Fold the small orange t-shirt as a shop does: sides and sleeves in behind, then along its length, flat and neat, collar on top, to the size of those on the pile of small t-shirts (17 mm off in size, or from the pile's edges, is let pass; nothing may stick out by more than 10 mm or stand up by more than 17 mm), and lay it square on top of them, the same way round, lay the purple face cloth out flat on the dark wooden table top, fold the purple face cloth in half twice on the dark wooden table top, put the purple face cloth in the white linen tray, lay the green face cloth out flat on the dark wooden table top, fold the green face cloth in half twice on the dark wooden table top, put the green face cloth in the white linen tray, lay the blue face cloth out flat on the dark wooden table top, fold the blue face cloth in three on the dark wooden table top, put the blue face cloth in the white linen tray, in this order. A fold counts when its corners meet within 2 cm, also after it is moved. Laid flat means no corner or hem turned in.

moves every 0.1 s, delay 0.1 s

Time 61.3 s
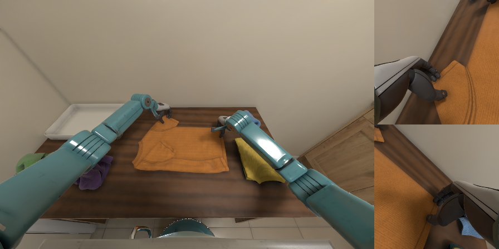C548 R546633354500600501506499600037t515521624i521573625m504572625e587593271 L469633379501600500443501418037t515479625i521428626m504428625e429576294 E500549

Lm500498500
L499504500t500499499
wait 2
Rt501500500 Li499498500
R500503499t500501501i500497500m500498500 Lt500497500i500501500m500502500
R500503498t501505500i500496500 L498504498t500494499i500505499
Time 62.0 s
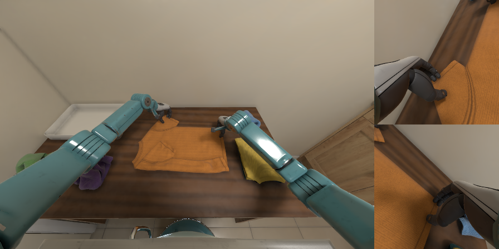C548 R546633354500600501506499600036t515521624i521573625m504572625e588593270 L469633379501600501443501418036t515478624i521428626m505427625e429576294 E500549

R500503497t502521495i500487497m500493498 L497504497t501483496i500513497m500505499
R500504496t503534488i499478493m500488496 L497504496t503471490i499521494m500510497
R500504496t503534486i499478492m500487496 L497504496t504467487i499523492m500512496
R500502496t502521491i499485495m500490498 L497503496i499517494m500510497
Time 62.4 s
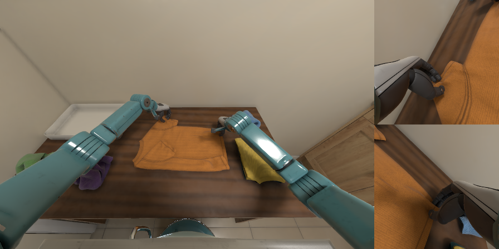C548 R546634353500600500506500600001t517543619i520557622m504562622e588594269 L469634378501600500443501418004t517458619i520443622m505435623e428577293 E500549

R500501496t502518492i500485495m501493499 L497503496t502481491i500516494m500507498
R500502496t503519491i500483494m501494499 L497504497t503480490i500518493m500506499
R500503496t503520490i500481493m500493498 L497504497t503479489i499519492m500507498
R500504496t502522489i499480492m500492498 L497505496t502478489i498520492m500508498
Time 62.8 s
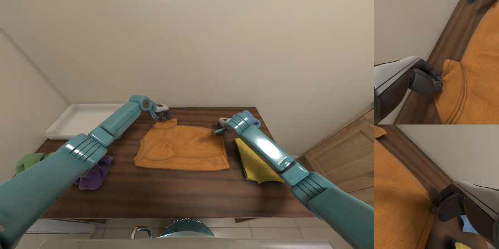C548 R545634351499600501506499600000t517544620i521558623m505557622e589594268 L468633377501600501443501418000t518456620i522442623m504441622e426578292 E500549

R500504496t502522489m500492498 L496505496t503477488i499521491
R499504496t502523488i495481491m500492497 L496505496t505477488m500507498
R499504496i493482492m500491497 L497506495t504476487i502523490
R500504495t503524487 L497506495t502475487m501508497
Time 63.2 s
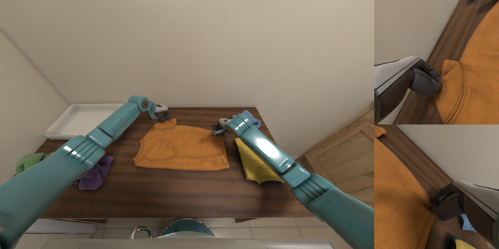C548 R545633350499600501506499600000t516546620i524555624m504554623e589595268 L467633376501600501443501418000t518456620i523443624m504444622e424579291 E500549

R502505496i497479490 L497506496i497523490
R502505497i500477489m502491496 L497506497t502474487
Rt505525486 Lt502474486i498524489m500506498
R500504499 Li499525488
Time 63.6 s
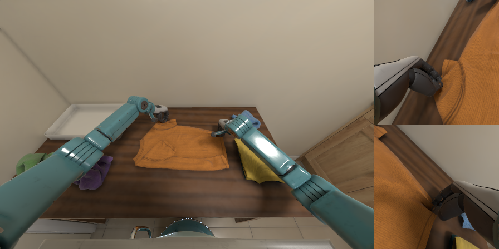C548 R545633349499600501506499600000t516546620i522556624m504554624e589595267 L466633375501600501443502418000t517456621i520442625m505446622e423580291 E500549

Rm500490495 L498506499t503473485m500507497
L498505499i499526488
Rt504526486m501490495
Lt503472485m500507497
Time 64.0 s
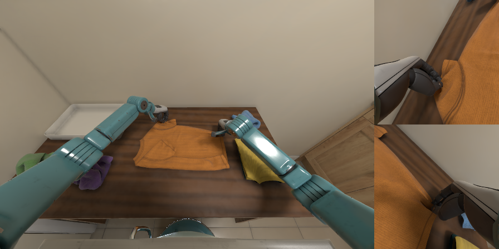C548 R545633349499600501506499600000t515546620i522555624m503553623e589595267 L466633375501600501443501418000t517456621i521443625m504447622e423580290 E500549

hold
Li497526487
Ri497476489 Lt502471484m501506497
Li497527487
L499503498m501506497
R500503499t504527485i497476488m500489495 L499499497
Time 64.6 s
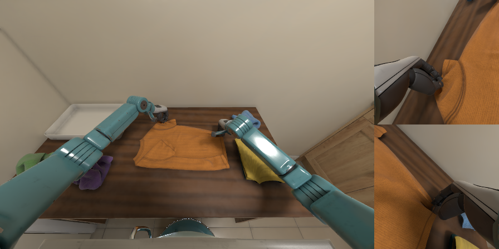C548 R545633349499600501506499600000t516546621i522555625m504553624e589595267 L466633375501600501443501418000t518456622i522443626m504448622e423580290 E500549

R500501499 L499492495m500507497
R500499499 L500484494t502470483
R500498499t505528484 L500479493500498500500i497527487
R501497499i497475487 L500478491499495500500
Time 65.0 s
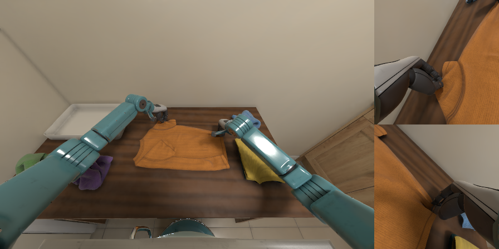C548 R545633348499600500506500600000t515545621i522555625m502552624e590595267 L466628373500600500443500418000t518456622i522443626m503450623e419580289 E500549

R501497499 L500479489499492500500t503469483i497528487
R500497499 L500480487499490501500i497528486
R500497499 L500482485499489501500m501507496
R500497498 L500483483499489500500t503468482
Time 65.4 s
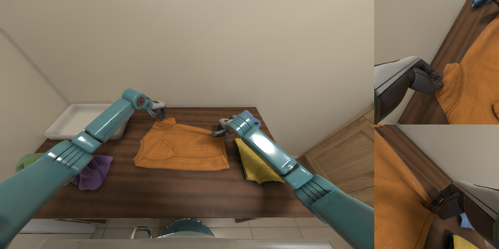C548 R545632348500600500506500600000t516546621i522555625m502552624e590595267 L466620368500600499454499411000t518457623i522444626m503450623e415580287 E500549

R500498498501500500500 L500486482501488500500i497529486
R500499498502500500500 L500489482503487500500
R500499498504500499500 L500492481504486499500
R500499497505500499500m503490494 L500493480504486499500t503467481
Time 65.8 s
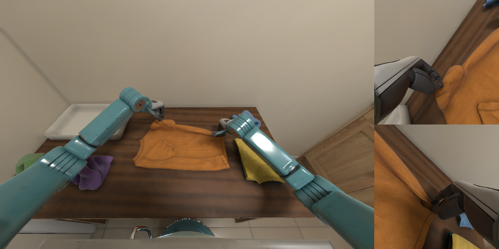C548 R545631347499600502506498600000t516545621i522555625m502552624e590595266 L466615361500600501468501405000t517457623i522444627m503450622e412583284 E500549

R500499496506500500500 L500494478505486499500
R500499497506500500500 L500495478505485499500
R500500497506500500500 L500498478506485499500i497529485
R500500498506500500500 L501500478506486499500
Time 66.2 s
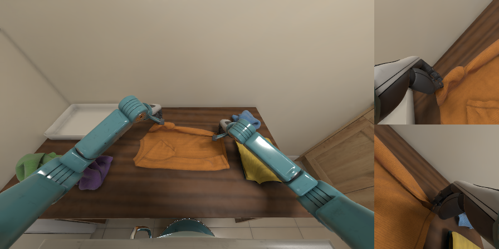C548 R545630346500600510506490599000t516546621i523555625m505552624e592596263 L466612353501600509489509401000t517457623i522444627m503450622e410588278 E500549

R500501498506500500500 L501504478506487498500
R500501497507500500500 L500507478507488498500e498513482
R500501497508500500500 L500511478507489498500
R500501497508500500500 L500514478507489498500
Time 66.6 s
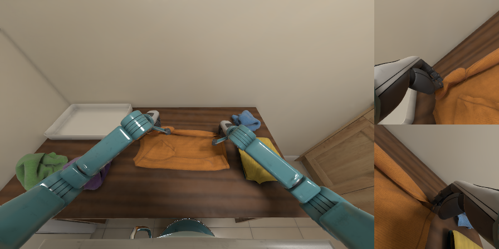C548 R545630346500598519506481598000t516545621i523555625m505552624e593598259 L466613344501598518508518402000t517457623i522444627m503450622e410594271 E500549

R500501497508500500500 L501516479507490497500
R500501497507500500500 L500516481507490497500
R500502497507500500500 L500516482507490498500
R500502498506500500500 L501516483506491498500
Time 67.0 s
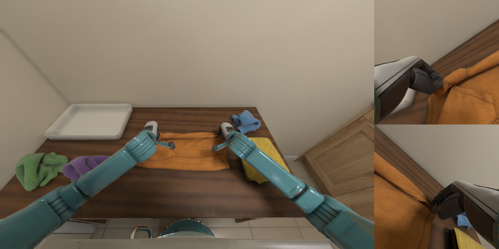C548 R545630345500596530506470595000t516545621i523555625m506552624e594599254 L465619336502596529524528407000t517456623i522444627m503450622e410600261 E500549

R500502498506500500500 L501518484506492497500
R500501498506500500500 L500520485506493497500
R500501497505500500500 L500519487505494497500e501506484
R500501498504500500500 L500515491504495498500
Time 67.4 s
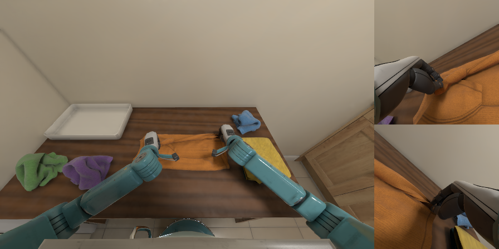C548 R545631344501593538506462592000t516545621i523555625m506552624e594601250 L466626329501593538536535413000t517456623i522444627m503450622e412604252 E500549

R500502499503500500500 L500509495503496499500
L500504497
hold
hold
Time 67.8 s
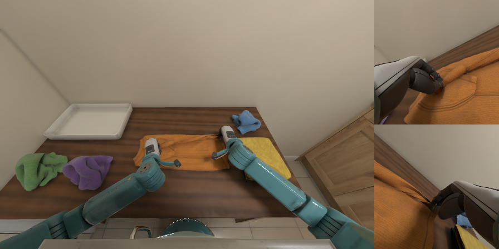C548 R545631344501591542506458591000t516545621i523555625m506552624e594602248 L466630327501591542541537417000t517456623i522444627m503450622e413605248 E500549

hold
R500500500
hold
R500500499 L499501498
R500500498 L497501496
R500500497 L496500495
L497500495
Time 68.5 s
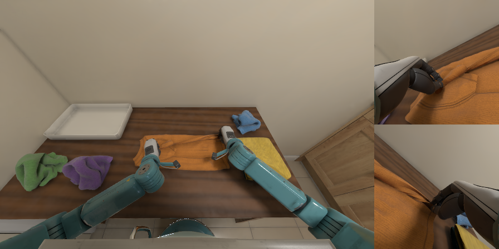C548 R545631343501591542506458591000t516545621i523555625m506552624e594602247 L465630325501591542541537417000t517456623i522444627m503450622e411605247 E500549

R500500499 L498501496
hold
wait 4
Li497529485m502507497
Rt502522489i497481491m499493496 Lt502475487i498523489m501503498
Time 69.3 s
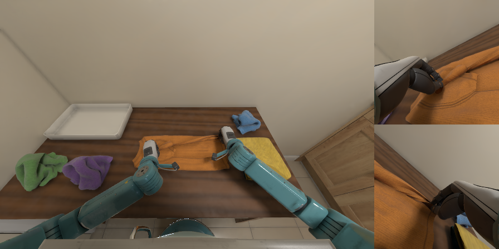C548 R545631343501591542506458591000t516545621i523555625m506552624e594602247 L464630324501591541541537417000t517456623i522444627m503450622e411605246 E500549

Rt500503498i498495497m499503499 Lt500494496i499508495m501494501
Rt500487503i500507500m499511501 Lt498511501i500493499m500487502
Rt500483503i502509500m500512501 Lt498515502i500492499m500487503
Rt500482503i501509500m500511501 Lt499517503i500491500m500490502
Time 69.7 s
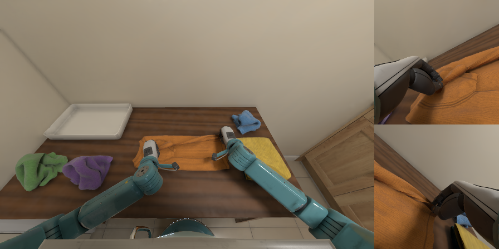C548 R545631343501591542506458591000t515543622i521558625m504557624e594602247 L464630324501591541541537417000t516458622i521443625m504444624e411605246 E500549

Rt500491501i500505500m500504500 Lt500509501i500495500m500496500
Ri500501500 Lt500502500i500499500m500499500
Rm500499500
Rt499497501
hold
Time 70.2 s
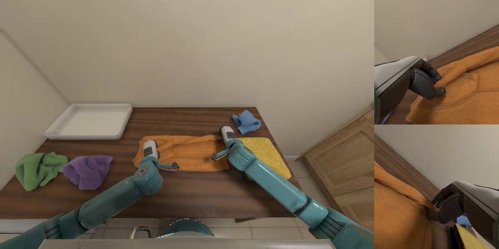C548 R545631343501591542506458591021t515530624i521565625m504565625e594602247 L464630324501591541541537417021t515471624i521435625m504435625e411605246 E500549

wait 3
R500499500497500500500 L500499502497500500500
R500498501494500500500t499496501 L500497503494500500500
R499497503490500500500e501494517 L500496504490500500500
R499497504488500500500 L500496504488500500500
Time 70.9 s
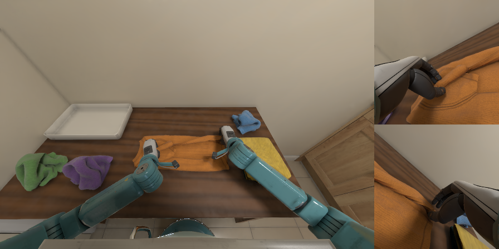C548 R545630343500593536506464593022t515528625i521565625m504565625e594600251 L464630325501593536541533415021t515471624i521435625m504435625e412605249 E500549

R499497504486500500500t500499500 L499496505487500500500
R498497504486500500500t500502499 L500496505486500501500
R498497504486500500500 L500497506486500501500
R498498504486500500500 L500498507486500500500
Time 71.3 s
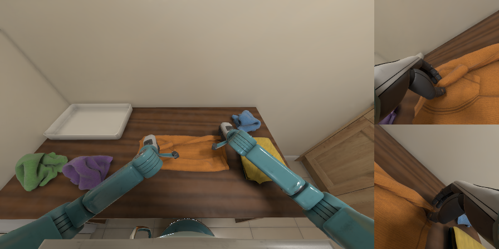C548 R544629344500598518506482598023t515527625i521565625m504565625e593598259 L464628326500598518541516410021t515471624i521435625m504435625e416604256 E500549

R499500504486500500500t500501500 L499500507486500500500
R498500504486500500500 L499501506486500500500e509493519
R498501504486500500500 L500501506486500500500e509493519
R498501504487500500500 L500501507487500500500
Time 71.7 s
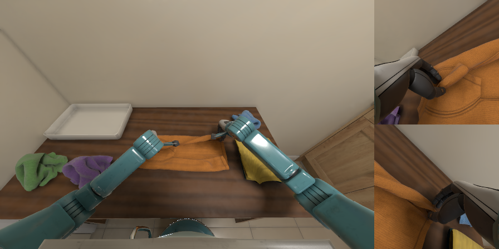C548 R544629344500600497506503600021t515529624i521565625m504565625e589595268 L464628328500600497541498409021t515471624i521435625m504435625e420602264 E500549

R499502504489500500500 L500502506489500500500
R499502503492500500500 L500502504492500500500
L499501502
R500500500499500500500 L500500501499500500500
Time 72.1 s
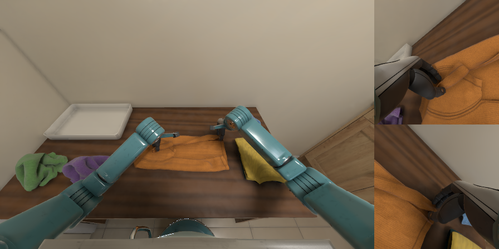C548 R543630345500599483506517598021t515529624i521565625m504565625e586593272 L464629330500599483541484410021t515471624i521435625m504435625e423600268 E500549

hold
hold
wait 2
R499500499497500500500 L501501498499502500500
R499500497493500500500 L502502496498505499500
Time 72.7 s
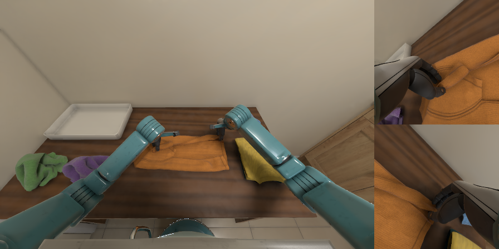C548 R543630345500598483506517598021t515529624i521565625m504565625e586593272 L464629330500598483541484410021t515471624i521435625m504435625e423600268 E500549

R499500495490500500500 L503502493497509498500
R499499493490500500500 L504501491497511498500
R499500491492501500500 L505501490498510498500
R499500490 L505501489498509498500
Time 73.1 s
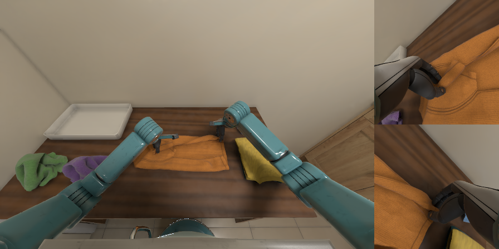C548 R543630342500595470506530595021t515529624i521565625m504565625e583591275 L465630327499598479529480406021t515471624i521435625m504435625e421601266 E500549

R499500488498500500500 L505501488498509498500
R499500487 L506500488498508498500
R499500489498500500500 L505500490498506498500
R500500492 L503500493499505498500
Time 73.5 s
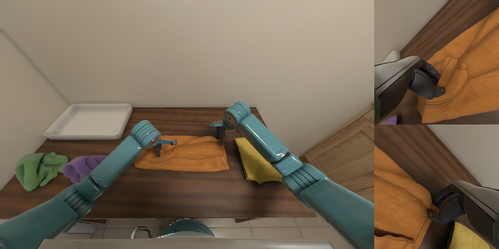C548 R542630337499594467506533594021t515529624i521565625m504565625e584593273 L468630322499597477517477404021t515471624i521435625m504435625e419601264 E500549

R500500496 L501500496
R500500498
hold
hold
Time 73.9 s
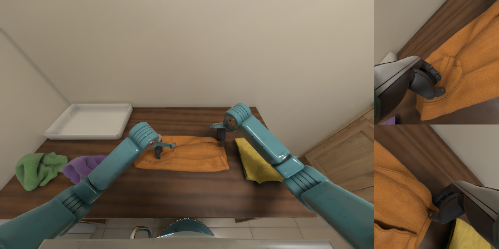C548 R542630335499594466507534594021t515529624i521565625m504565625e585593273 L468630320500597476513476404021t515471624i521435625m504435625e418602263 E500549

L502500497500503500500
L503500492501507499500
L505500487502511498500
L505500484502514497500
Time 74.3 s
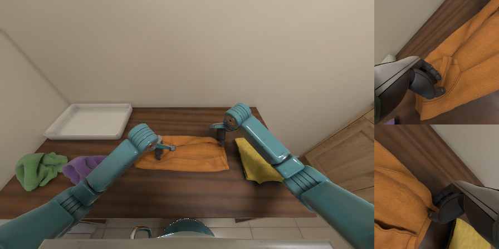C548 R542630335499594466507534594021t515529624i521565625m504565625e585593273 L469630317499597477504478403021t515471624i521435625m504435625e416602261 E500549

L506501482502516496500
L506500482502516496500
L506500481502516497500
L505499482502516497500
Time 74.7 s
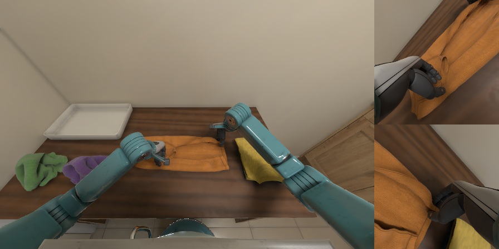C548 R542630335499594466507534594021t515529624i521565625m504565625e585593273 L472630310499598481481481404021t515471624i521435625m504435625e410602256 E500549

L504498485503516497500e482494492
L503496489503516497500
L502493492504516498500
L502489493504516498500
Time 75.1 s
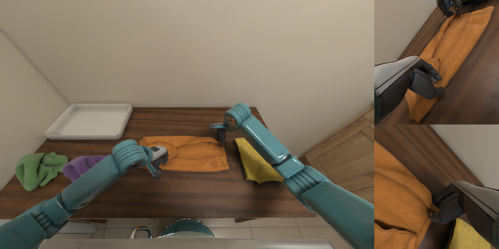C548 R542630336499594466507534594021t515529624i521565625m504565625e585593273 L473628305499599486458487410021t515471624i521435625m504435625e404599254 E500549

L502487495504516498500
L502488497504515498500t500503500i500497500m500497500
L504489499503516498500t500508500i500492500m500492500
L505491501502516498500t500507500m500493500
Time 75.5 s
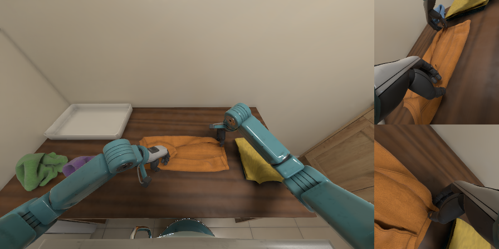C548 R542630336499594466507534594021t515529624i521565625m504565625e585593273 L474623303499600492438493422028t515474624i521432625m504432625e399596255 E500549

L507492502502516499500
L508492502502516499500
L510492502501516499500
L512493503501516499500
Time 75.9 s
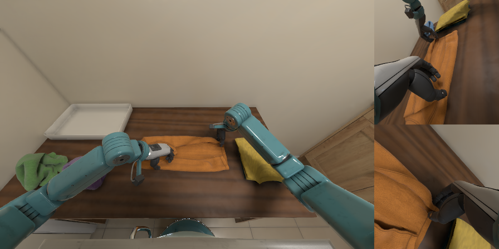C548 R542630335499594466507534594021t515529624i521565625m504565625e585593273 L477620304499600495424496436036t515478624i521427625m504427625e398594258 E500549

L514493504502517499500
L515493504502517499500
L515494505502516499500
L516495507501516499500
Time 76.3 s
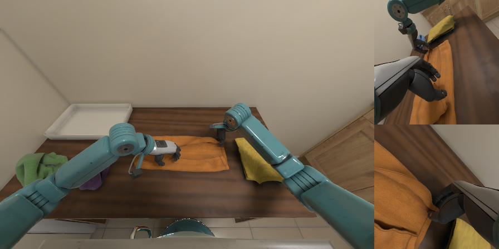C548 R542630335499594466507534594021t515529624i521565625m504565625e585593273 L483617306499600498409498458036t515479624i521427625m504427625e401591267 E500549

L519495508501516499500
L519495509502516499500
L516497507502513500500
L512498506501509500500
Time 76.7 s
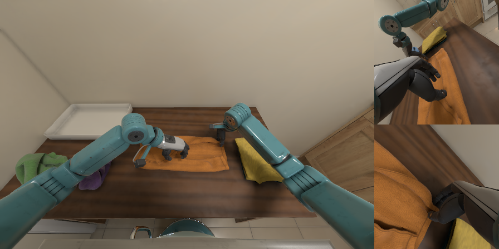C548 R542630335499594466507534594021t515529624i521565625m504565625e584593273 L491615309499600500402500479036t515479624i521427625m504427625e408590274 E500549

L506499503500505500500
hold
L500500500
hold
hold
